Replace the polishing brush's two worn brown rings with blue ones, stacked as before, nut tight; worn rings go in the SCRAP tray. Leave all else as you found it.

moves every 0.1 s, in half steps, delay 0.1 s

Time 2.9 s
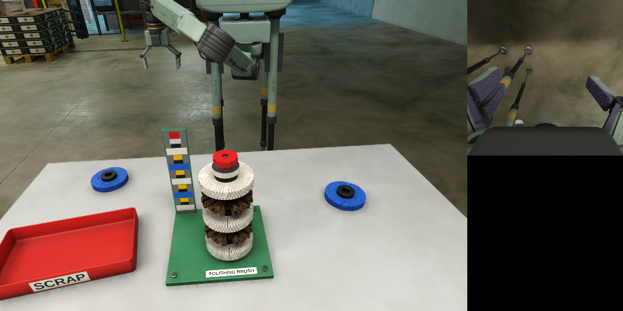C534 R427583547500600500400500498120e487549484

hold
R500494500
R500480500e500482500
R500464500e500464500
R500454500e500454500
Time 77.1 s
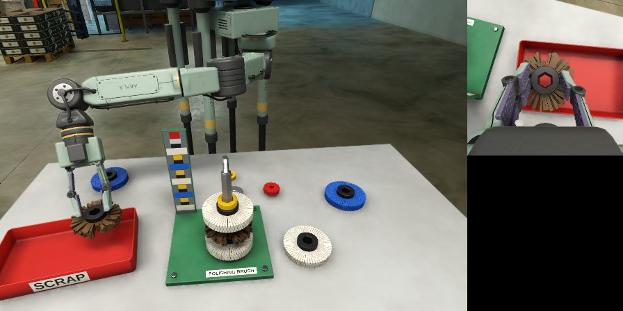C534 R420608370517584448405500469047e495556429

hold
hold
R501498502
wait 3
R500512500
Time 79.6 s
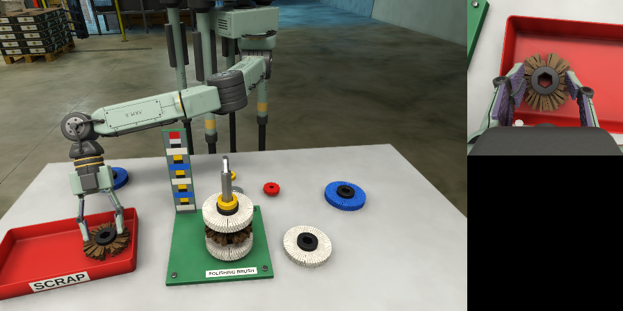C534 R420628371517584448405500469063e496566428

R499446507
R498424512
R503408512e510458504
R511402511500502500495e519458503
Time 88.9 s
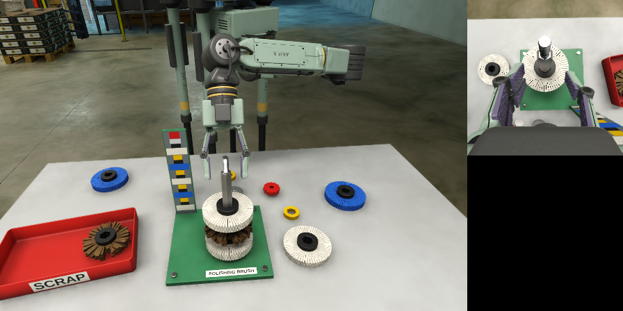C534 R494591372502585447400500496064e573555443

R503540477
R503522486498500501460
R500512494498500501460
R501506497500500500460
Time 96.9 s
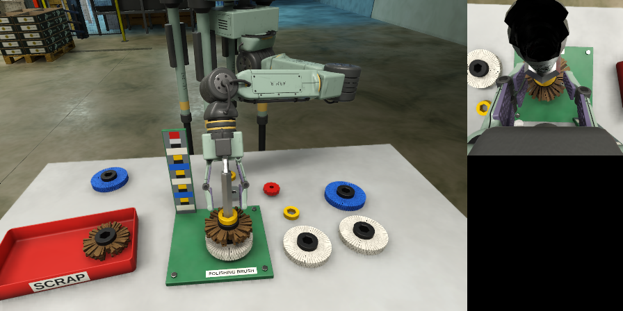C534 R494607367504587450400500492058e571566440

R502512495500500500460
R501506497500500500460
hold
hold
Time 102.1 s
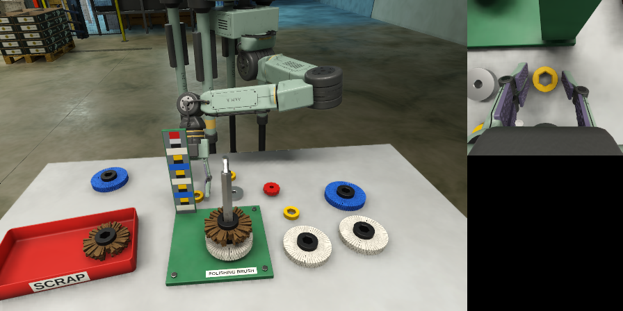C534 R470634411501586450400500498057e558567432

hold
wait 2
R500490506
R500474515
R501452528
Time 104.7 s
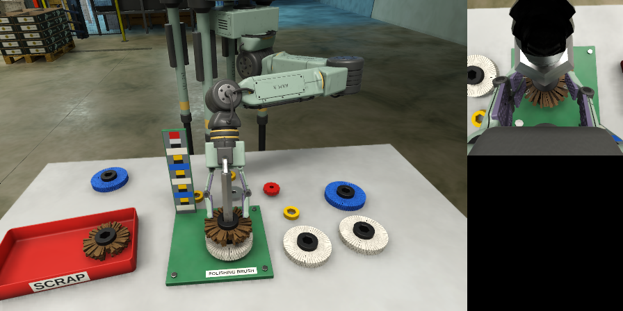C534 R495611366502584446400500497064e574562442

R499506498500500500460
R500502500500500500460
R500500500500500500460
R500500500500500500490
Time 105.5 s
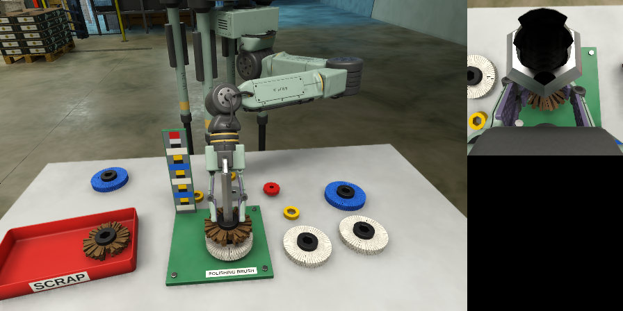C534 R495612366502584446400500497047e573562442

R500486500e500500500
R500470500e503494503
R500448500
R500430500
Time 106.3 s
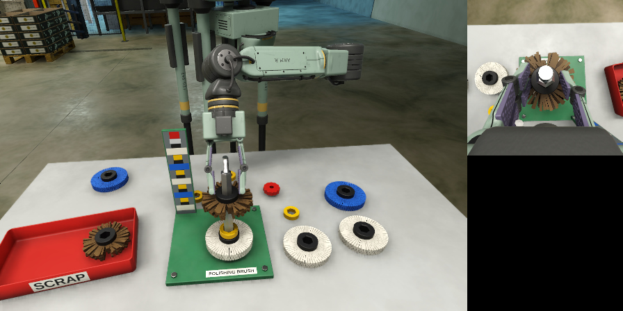C534 R495591366502584446400500497047e572553442

R500416500
R500420500
R500420500
R499420498
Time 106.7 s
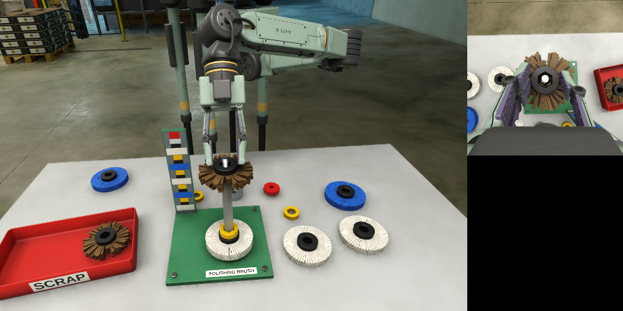C534 R495573366502584446400500497047e570545443

R496422500
R489430500
R470456500498502501500
R445484499498504501500e459494480
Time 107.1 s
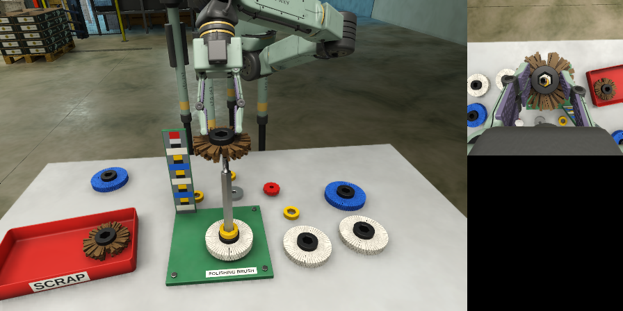C534 R493557366502584446400500497047e565537444

R419508497500506500500
R400522499500506500500
R393530499499506498500
R395534498498508501500
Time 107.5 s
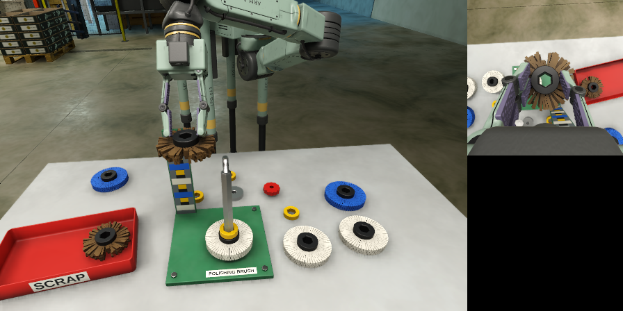C534 R474560365500584446400500501047e553536438

R397540497498508501500
R400544500500508500500
R402550500500508500500e429528475
R402554500499506503500
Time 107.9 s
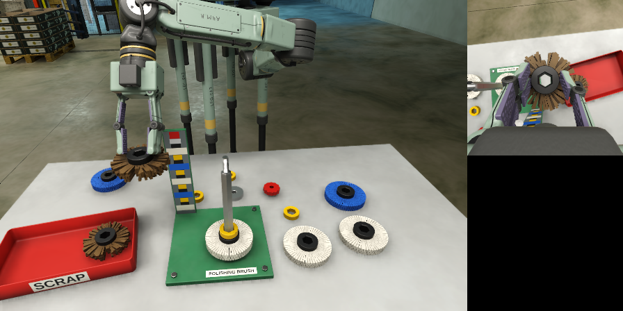C534 R452569365497584446400501507047e537538432

R406558498499506503500
R407558500500506500500
R407560500500506500500
R409560499498508501500
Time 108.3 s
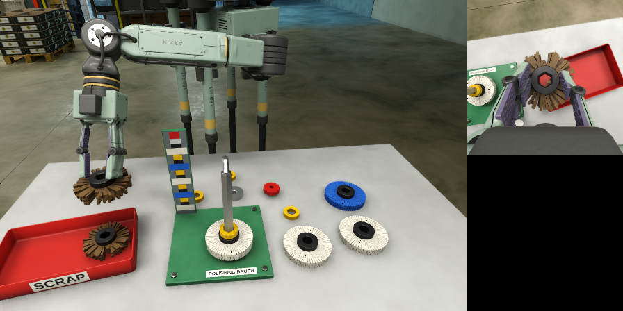C534 R431581364495584446401501511047e520544428

R409562499498508501500
R410560498498506501500
R409558499501506502500
R409558499501506502500
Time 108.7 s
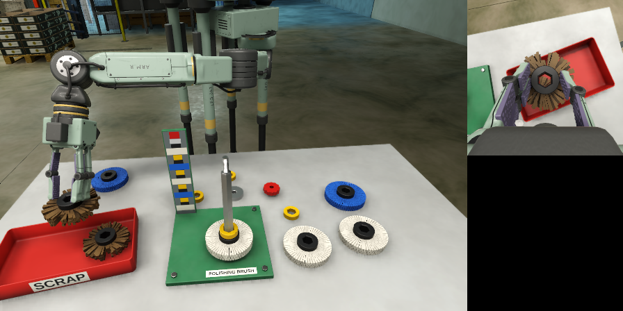C534 R411595364492584446401501516047e503551428

R415556499498506501500
R426550499498506501500
R445536499
R467522499498502501500
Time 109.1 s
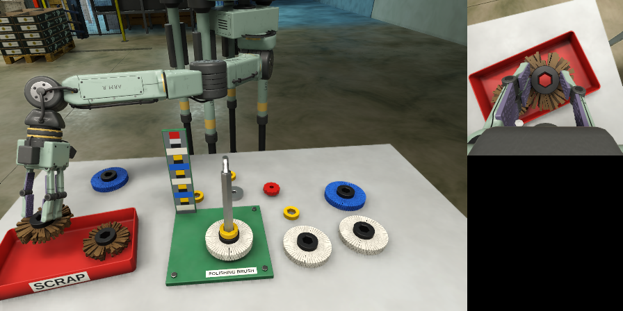C534 R393606364490584447402500520047e484559433

R486508497
R497502499
hold
hold
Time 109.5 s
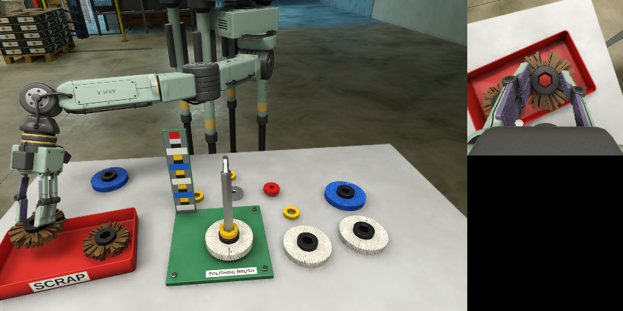C534 R390608363489584446402500520047e479561435

R500510500
R500526500
R500550500
R501568502
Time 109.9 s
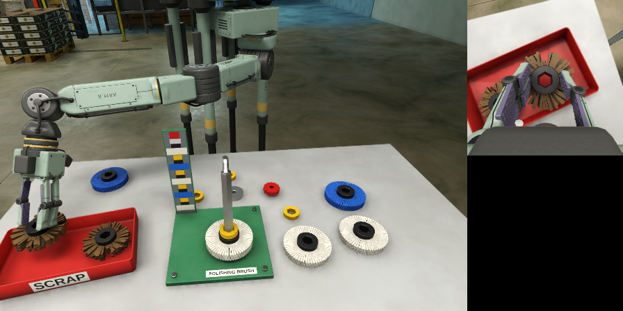C534 R390612363489584446402500520047e479562434

R501568502
R500556500
R502538499
R500520500
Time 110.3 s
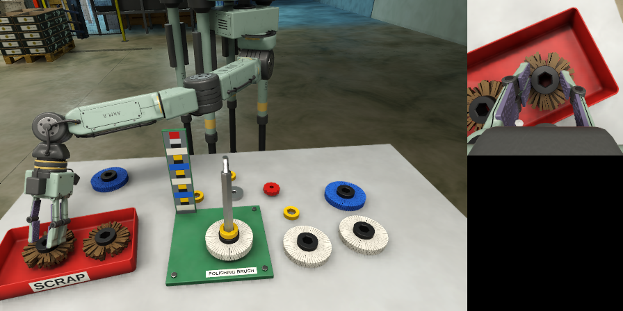C534 R391626364489584446402500520047e479569434

R500508500
R500506500502500499516
hold
R500502500
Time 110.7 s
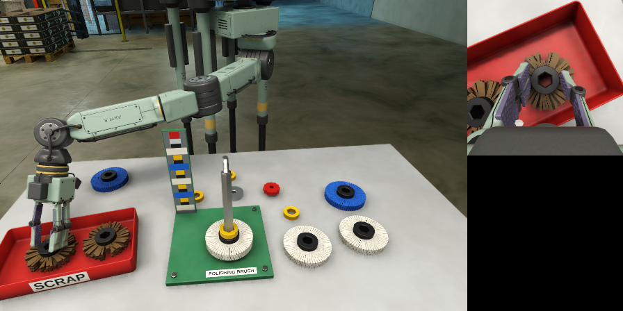C534 R391628363489584447402500520049e479570434

hold
hold
hold
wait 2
R501488502
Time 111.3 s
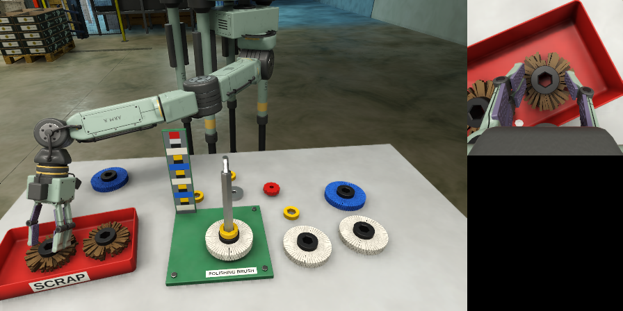C534 R391628363489584447402500520063e479571434

R500472506
R501444508
R503426512e515468494
R507418527e521464493
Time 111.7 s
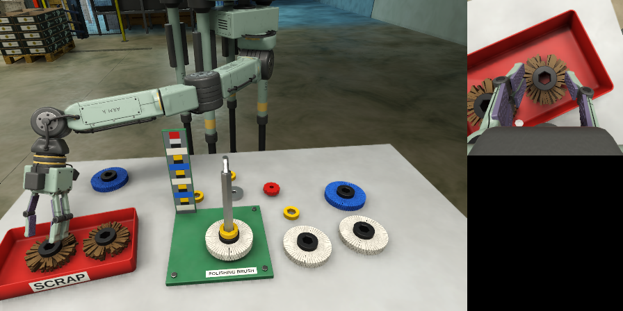C534 R391620365489584447402500520063e480567434

R509428546500502500500
R510448572
R514472590
R515490604
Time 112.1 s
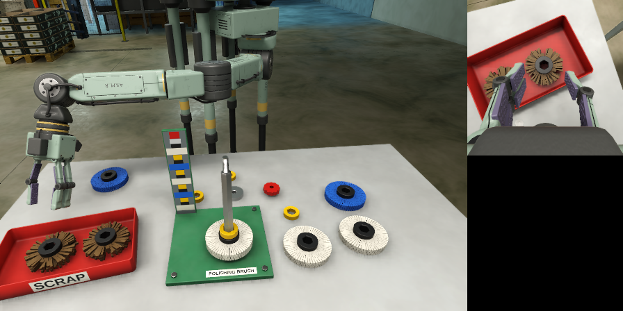C534 R393606377488584447402500521063e486559431

R517498608502500499500
R516502606502502499500
R516504606
R517508608
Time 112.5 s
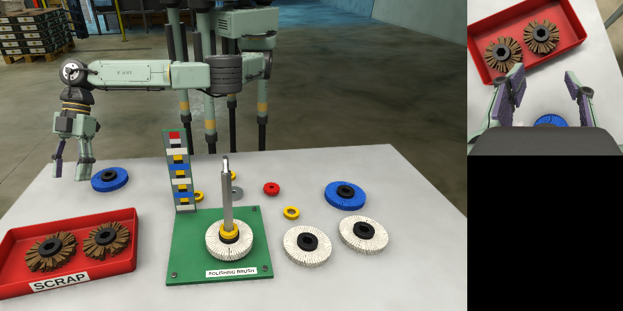C534 R396605400487584446403500523063e494555430

R515512609
R513518605502502499500e492506501
R513522605
R515524602
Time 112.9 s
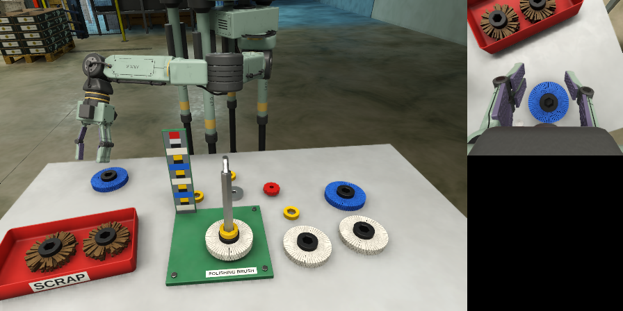C534 R399608423487584447403500524063e494554430

R514526596
R508538566
R502546532502502499500
R499542509502502499500
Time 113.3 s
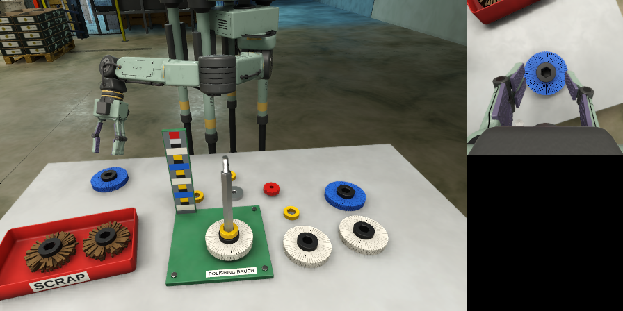C534 R401614440487584447403500524063e490555431

R498532496
R497516493
hold
hold
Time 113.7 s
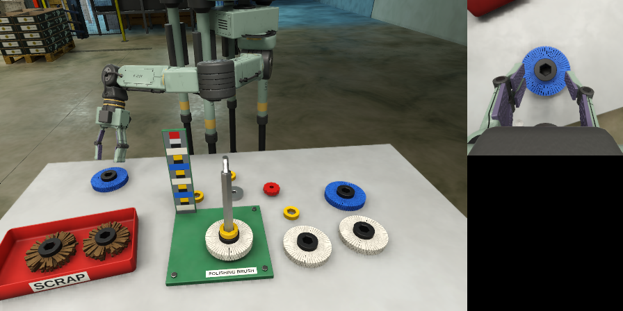C534 R401620440487584447403500524063e489559431

hold
R498510494
R495522487
R494532481
R493536477
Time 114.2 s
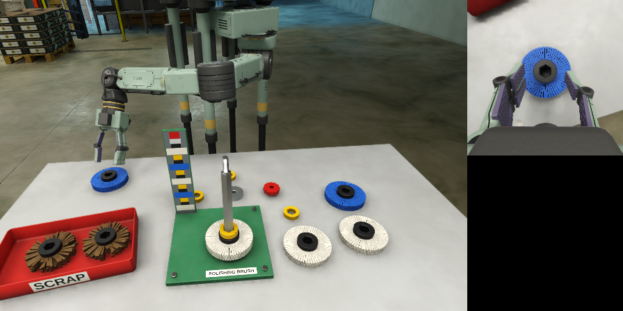C534 R400622438487584448403500524063e489560430

R494530481
R497520488500500500460
R498510494500500500460
R498504496500500500460
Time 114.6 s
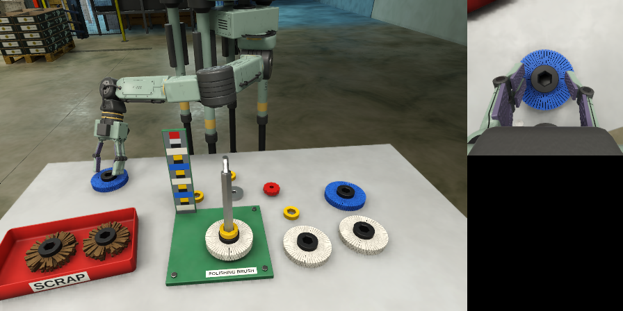C534 R399629434487584448403500524062e489563430

R500500500498500501460e500506500
R500500500498500501460e500506500
R500500500500500500490
R500500500500500500490
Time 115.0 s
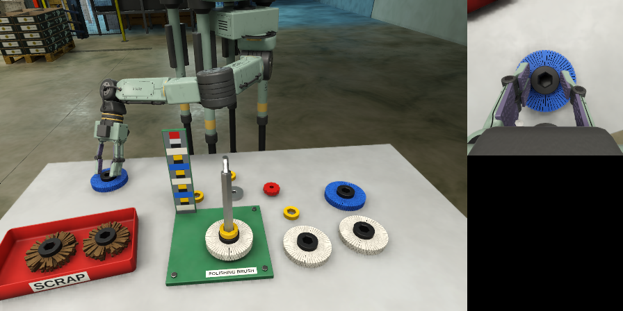C534 R399629434487584447403500524047e489564430

R500500500500500500490
hold
hold
R500488500
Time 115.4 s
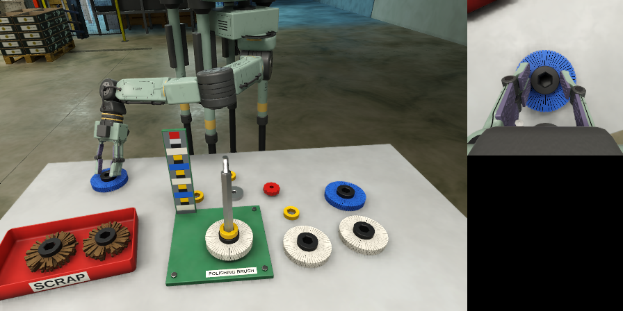C534 R399629434487584447403500524047e489564430

R500472500
R502446499
R506424498
R515408489500498500500
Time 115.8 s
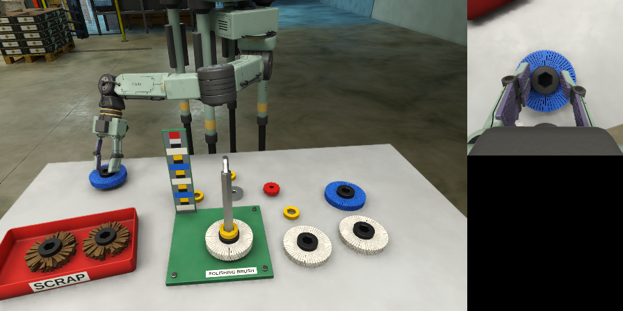C534 R399623434487584447403500524047e489561430

R523404482e530454498
R529406477500496500500e535460496
R535404475500496500500e540458498
R539404473500496500500
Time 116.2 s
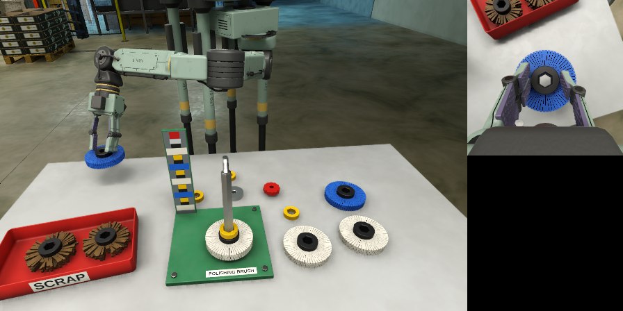C534 R404603431487584447403500523047e496551430

R540406472499496498500
R538404471499496498500
R538406471500496500500
R541406468500494500500e538464508
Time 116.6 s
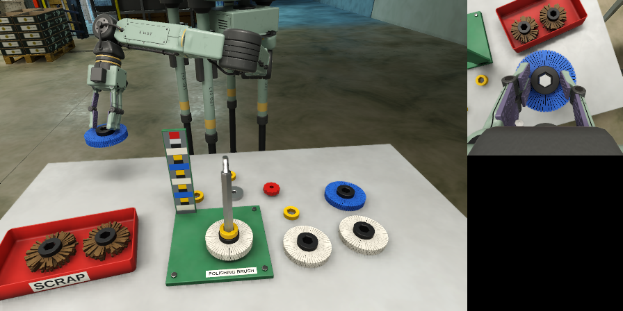C534 R412582425489584447402500520047e505541431

R544410466500494500500e535470507
R553422461500494500500
R564434451497494499500
R576454444497492499500
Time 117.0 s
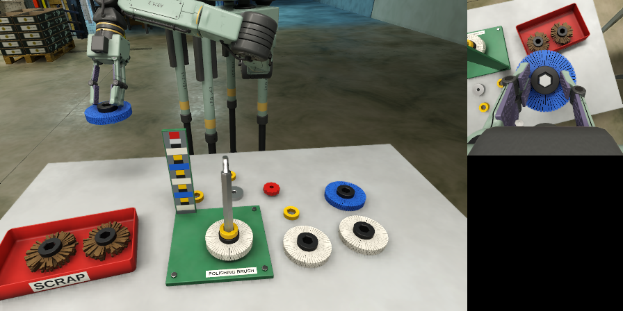C534 R422563417491584447401500516047e514534433

R583472439500490500500
R586488436500490500500e573512498
R587498438500492500500e571520499
R587500438499492498500e571518503
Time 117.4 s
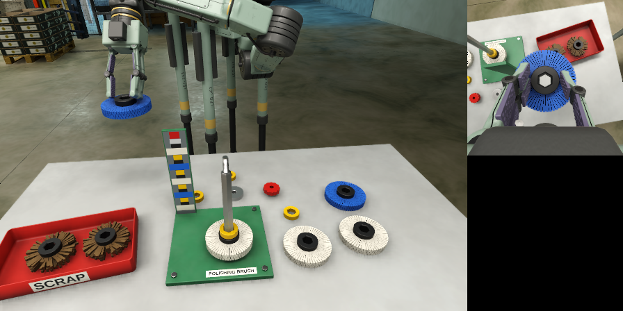C534 R440556405494584446401499510047e529533433

R586500436499490498500
R586500436500490500500
R585502439500490500500
R587504438500490500500e557518511
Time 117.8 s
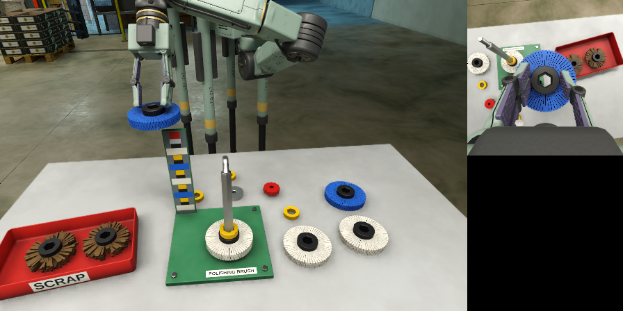C534 R459556391498584446400500504047e544537435

R585506439500492500500e552522511
R584508437500492500500e551520513
R585510439497490499500e547520513
R576510444497492499500
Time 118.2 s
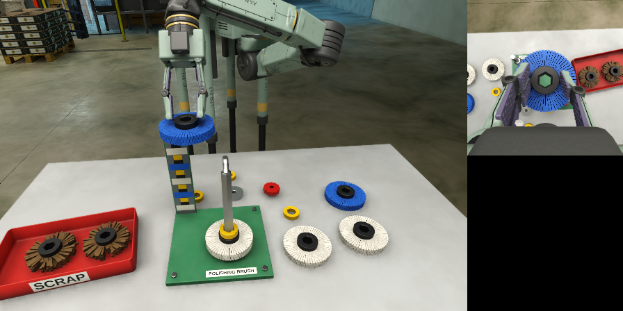C534 R478557377501584446400500497047e556541437

R570510449500492500500
R550508464500494500500
R530506479
R511502491
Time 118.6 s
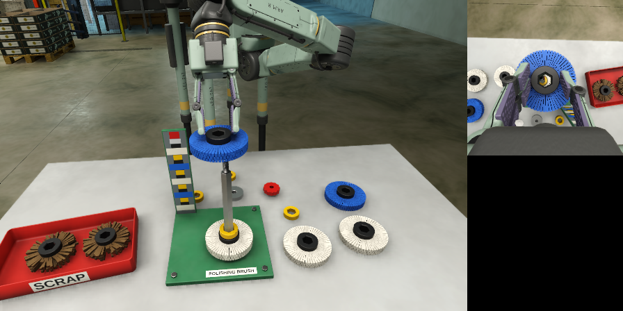C534 R493560367504584446400499492047e563544440

hold
hold
hold
hold
R501510502
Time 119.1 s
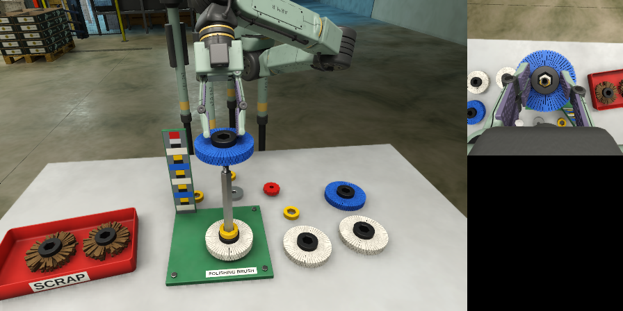C534 R495560366504584446400500492047e564544440

R501526502
R500544500
R500554500
R502552499e509530496
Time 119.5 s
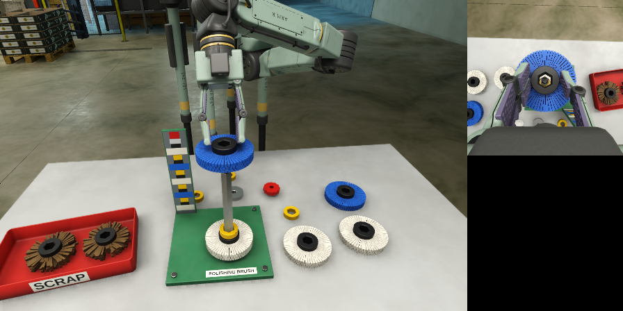C534 R495565366504584446400500492047e565547440

R500542500e507526497
R498544501e508522499
R500550500e508526499
R500560500e510534498
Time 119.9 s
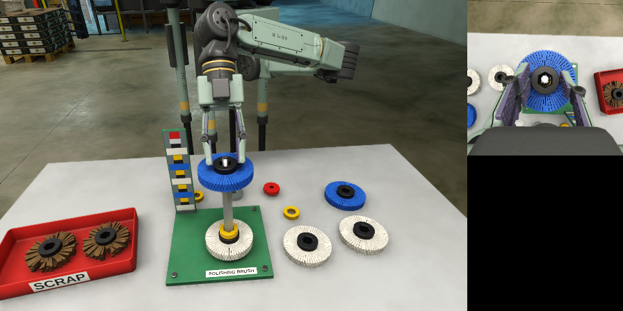C534 R495576366505584446400500492047e568552440

R500568500e507536497
R501572502
R501574502
R500572500
